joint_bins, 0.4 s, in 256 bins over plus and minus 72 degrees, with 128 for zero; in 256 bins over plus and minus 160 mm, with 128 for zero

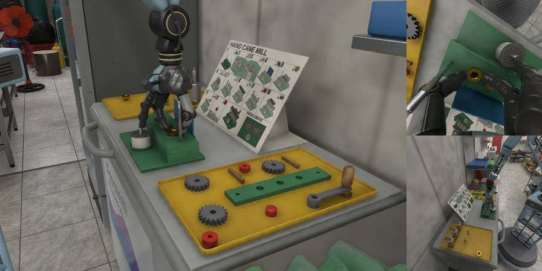R joints 71 37 11 125 -20 20 -110, 313 -455 944, 0 1 -100, 39 92 0, 33, tips 0 -29 175, 30 95 176, 0 28 177, -30 95 176. Torso joints 630. Base. Camera -493 -784 1286, 88 26 -39, 29 -96 0

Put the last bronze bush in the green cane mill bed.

132 119 133 129 131 136 126 68 128 126 128 128 146 118 128 129 128 128 146 118 128 128 128 128
